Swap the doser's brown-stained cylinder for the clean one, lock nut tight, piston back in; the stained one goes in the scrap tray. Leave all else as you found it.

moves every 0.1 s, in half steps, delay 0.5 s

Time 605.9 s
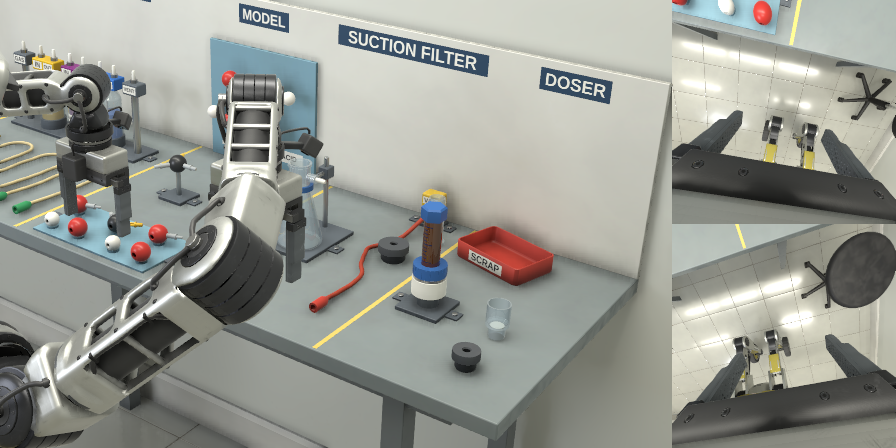C525 R476655550500600500580500440110e475620480 L408678623500600500580500440110e337634623

hold
R500496500 L500496500
R500488500e500488500 L500488500e500488500
R500476500e500474500 L500476500e500474500
R500464500e500464500 L500464500e500464500
R500456500e498460501 L500456500e500460500
R500450500e498458501 L500450500e502456499
R500454500e498458501 L500454500e502458499
R500460500e500460500 L500460500e500460500
R500462500e500460500 L500462500e500460500
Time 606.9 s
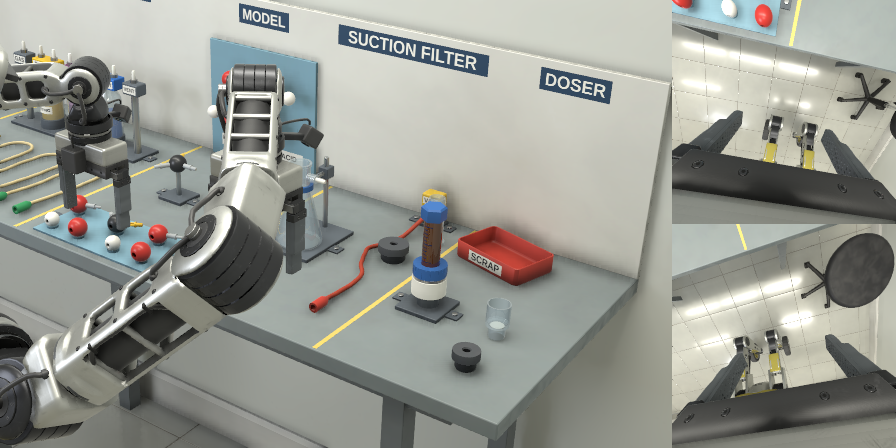C525 R476651550500600500580500440110e475617480 L408674623500600500580500440110e337631623

R500460500e500460500 L500460500e500460500
R500462500e500460500 L500462500e500460500
R500462500e500460500 L500462500e500460500
R500460500e500460500 L500460500e500460500
R500460500e500460500 L500458500e500460500
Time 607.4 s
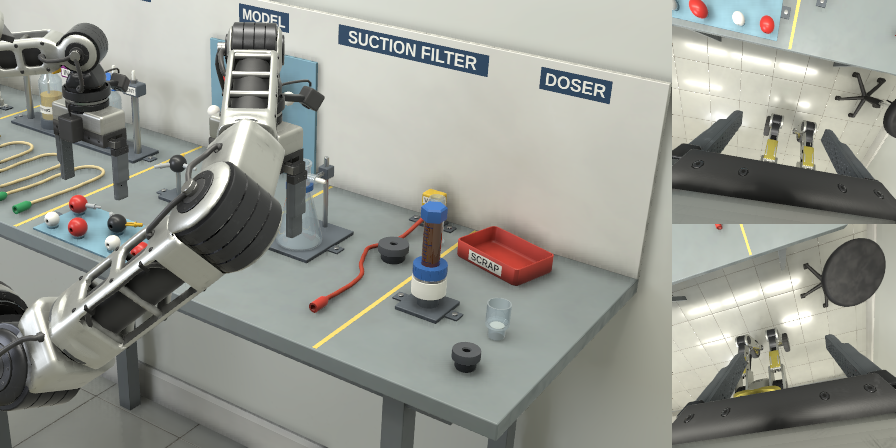C525 R476637550500600500580500440110e474603481 L408660623500600500580500440110e337617622

R500460500e500460500 L500460500e500460500
R500460500e500460500 L500460500e500460500
R500460500e500460500 L500462500e500460500
R500462500e500460500 L500462500e500460500
R500462500e500462500 L500460500e500462500
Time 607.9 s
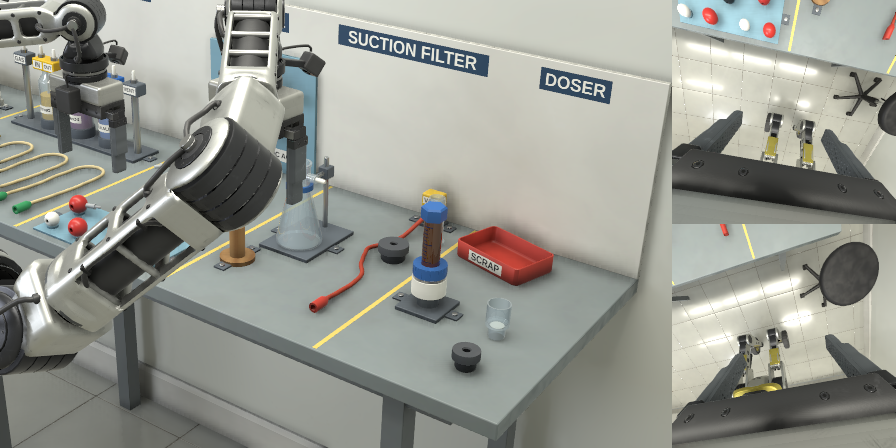C525 R476627550500600500580500440110e474594481 L408650623500600500580500440110e337608622

R500464500e502464499 L500464500e500464500
R500474500e503466497 L500476500e500466503
R500488500e503478497 L500488500e500480503
hold
hold
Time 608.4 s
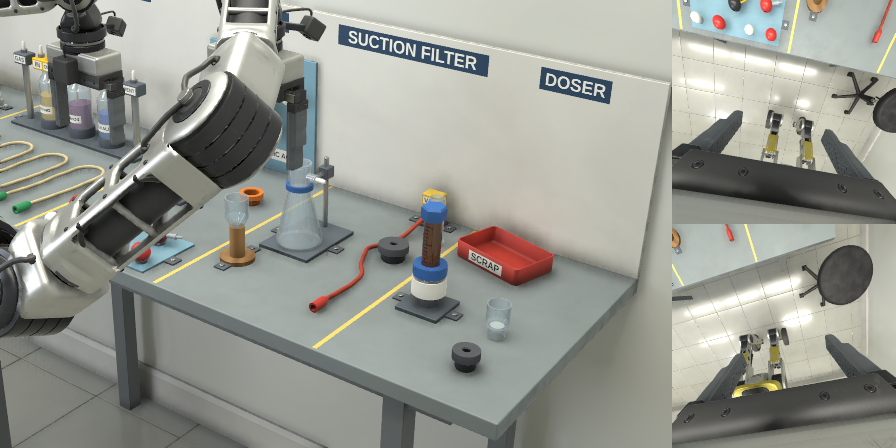C525 R476616550500600500580500440110e474583481 L408639623500600500580500440110e337597622

hold
hold
hold
B504500496
B515500484
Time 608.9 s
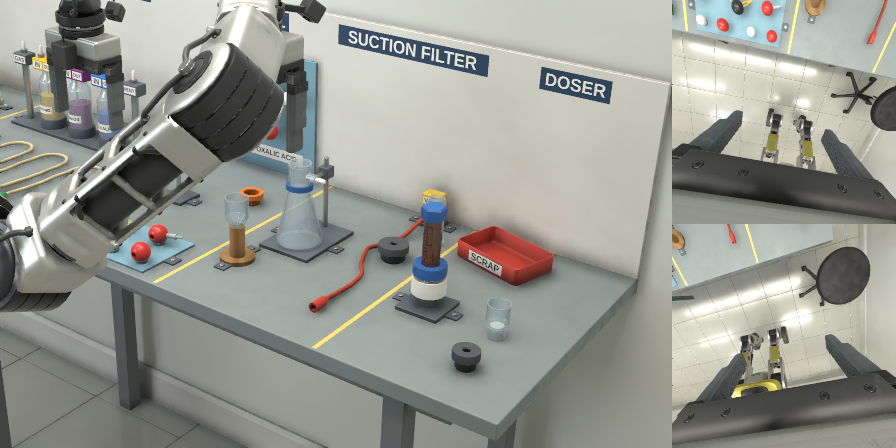C525 R476612550500600500580500440110e475576480 L408635623500600500580500440110e337590623

B529499469
L505504503 B543498456
R506502500 L507502502 B552498447
B557497441
B558497440
B555497443
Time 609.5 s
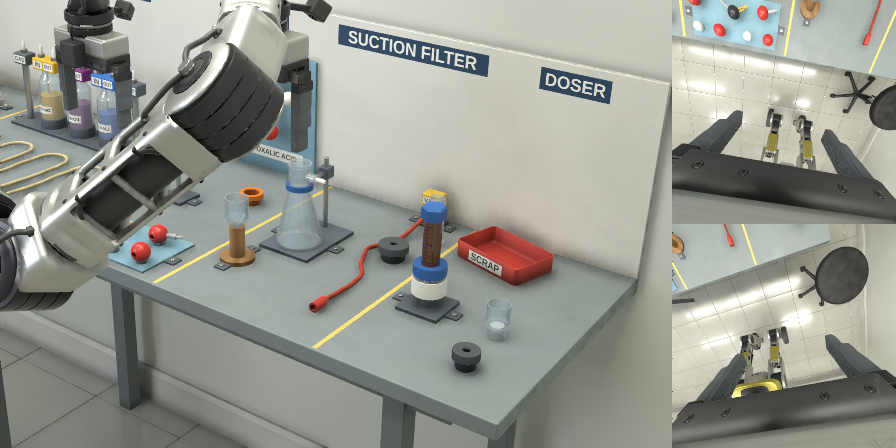C525 R479611549500600500578500437110e476576480 L414634625500600500578500438110e341591625

B548498449
B538498460
L496498498 B525499474
B511500489
R496498501 L494498500 B508500502
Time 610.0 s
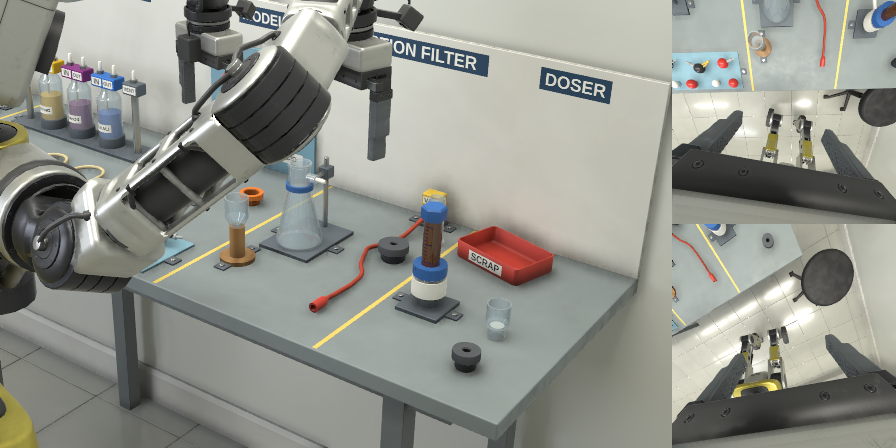C525 R505612547500600500563500422110e485577480 L457635635500600500563500423110e383590649

B517500513
B533500521
B546501527
R504502505 L502502506 B555502532
B559502535
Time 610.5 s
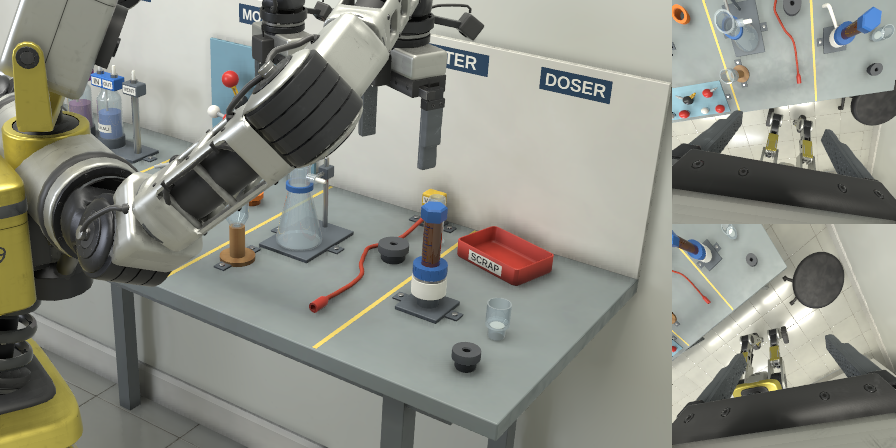C525 R518612543500600500554500416110e492577478 L480635636500600500555500416110e412591660

B559502535
B555502532
L499500498 B547501528
B535501522
B521500514
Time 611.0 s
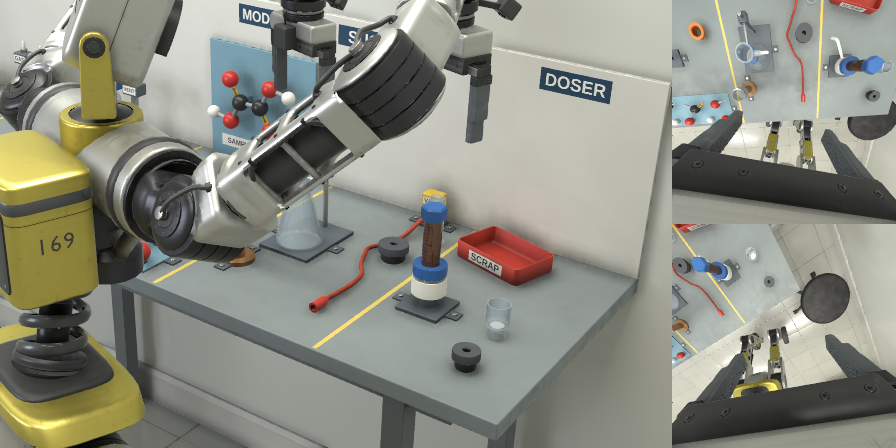C525 R535612567500600500562500422110e513576497 L488634656500600500563500422110e418591671

L499498496 B508500505
hold
hold
hold
hold
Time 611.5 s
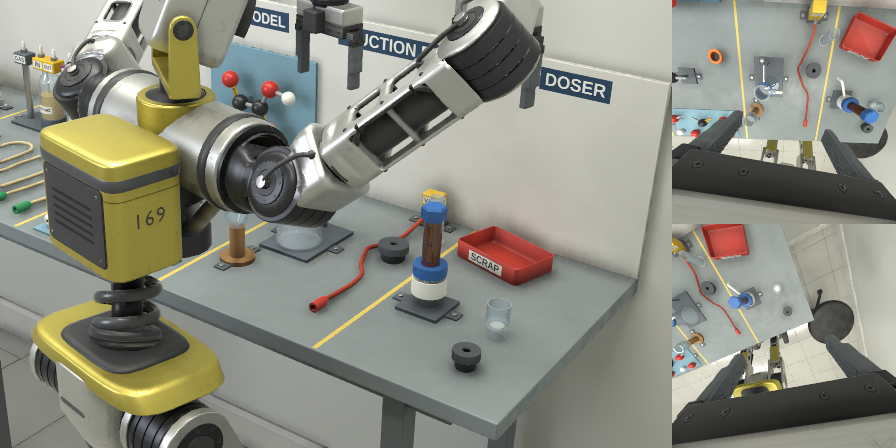C525 R553612597500600500570500429110e540576527 L497635680500600500570500429110e426591689

hold
hold
R511516504500514500460e511510504 L512510487500498500460
R525534510500530500500e522522507 L528522471500496500460
R541556517500548500500e532534512 L549536450500496500472
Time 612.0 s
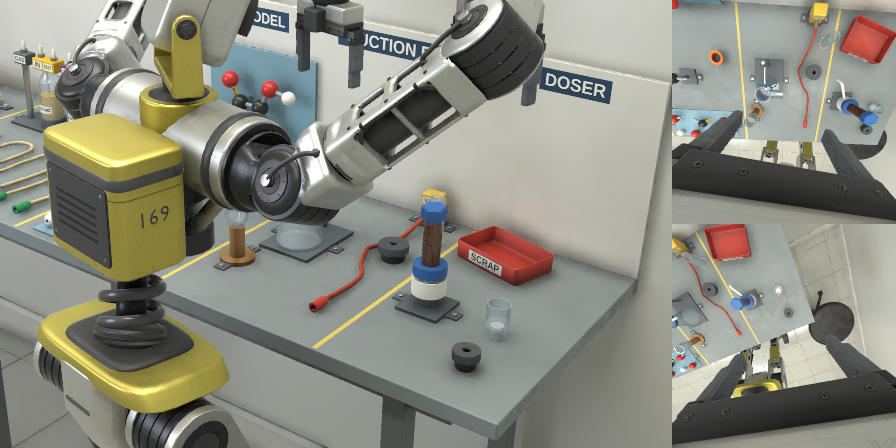C525 R553612597500600500571500429110e542576529 L497635680500600500571500429110e426591690

R551572522500562500500 L564546434500494500500
R558580524500568500500e528530520 L573554426500492500500
R558582524500570500500e528532523 L574556423500492500500
R558582524502572499500e529538525 L574554423500492500500
R558580524502572499500e528540526 L574554423499492498500
R556580525502572499500e529544530 L574554423499490498500
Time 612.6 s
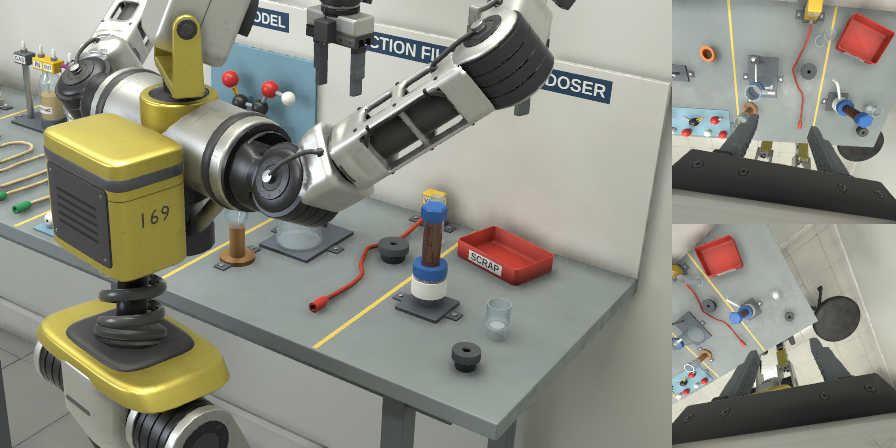C525 R558619600500600500554500416070e546581531 L503639674500600500572500431068e432591688

R556580525500570500500e526542533 L571554426500492500500
R552574524500564500500e522540534 L566548432502494499500
R547566520502558499500e516534531 L557540443500494497500
R532546515502542499500e511526522 L538528459499496498500
R519526510502524499500e505510515 L523518475499496498500
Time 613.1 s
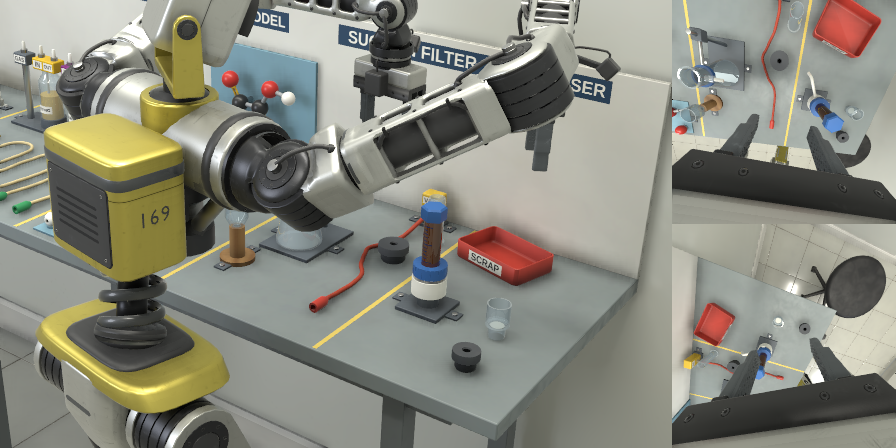C525 R576643607500600500483500401070e556593539 L525656651499600500578500437068e460597674

R510510505502510499500e501502507 L509508489
R503502500499504498500e501504502 L503502497
Re500502500
hold
hold
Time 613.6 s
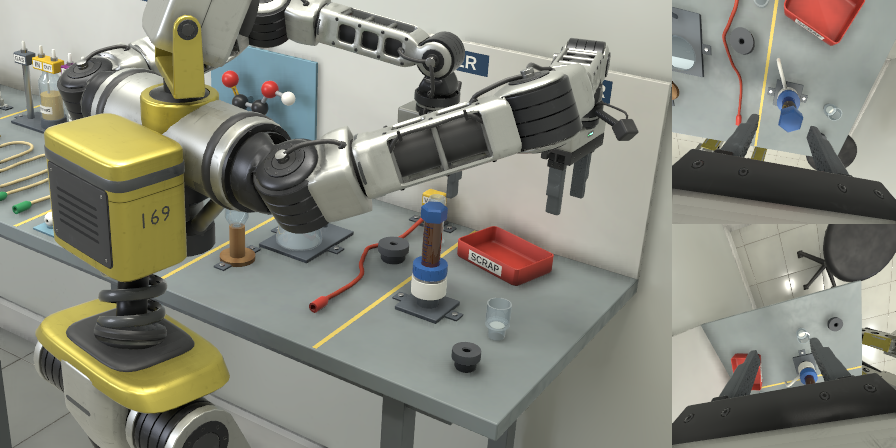C525 R587660612499600500438499422070e559600546 L539666636499600500581500442068e472604662

hold
hold
L498514501500502500500
L498530501500504500500
L500546500
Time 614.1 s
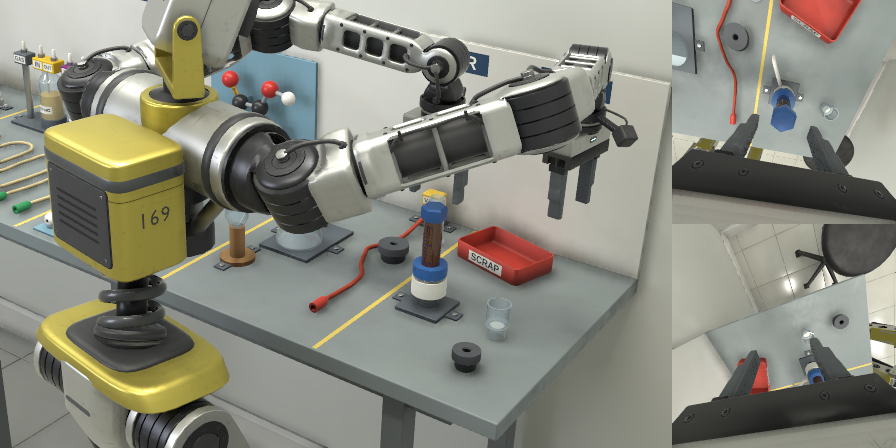C525 R588661613500600500434500425070e559601547 L541667635500600500582500443068e474605660

L500550500500502500500
L500542500
L500526500
L500512500
hold
hold
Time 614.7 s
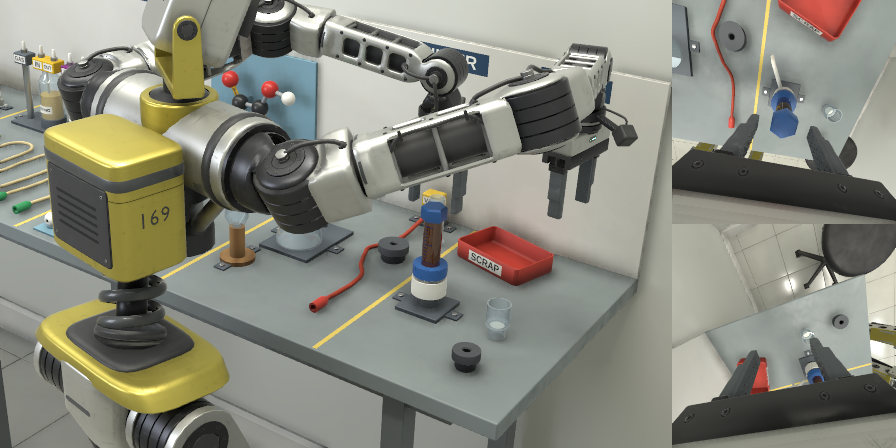C525 R588661613500600500434500425070e559601547 L541673635500600500581500441068e474608661

L500500500500500500460
L500500500500500500460
L500500500500500500460
L500500500500500500462
L500496500
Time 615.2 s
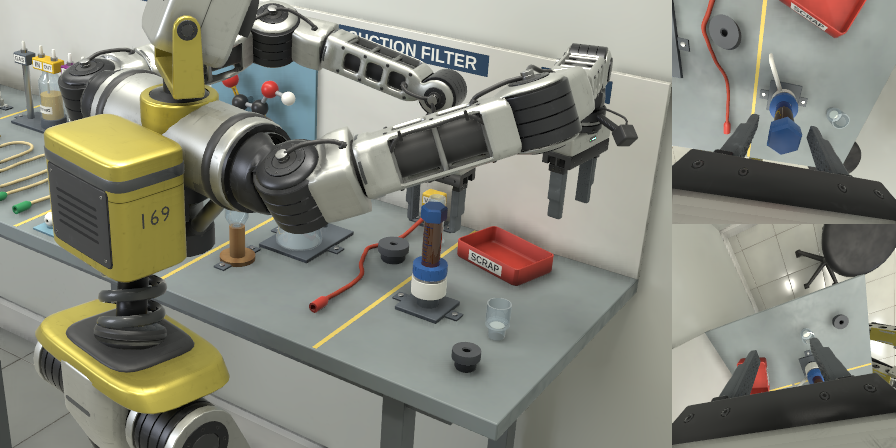C525 R588661613500600500434500425070e559601547 L540679635500600500580500440068e475611662

L500480500500498500500
R498500501500502500500 L500458500500494500500
R487502506500516500500 L500432500500484500500
R474504512500536500500 L500416500500476500500
R459506520500556500500 L500410500500472500500
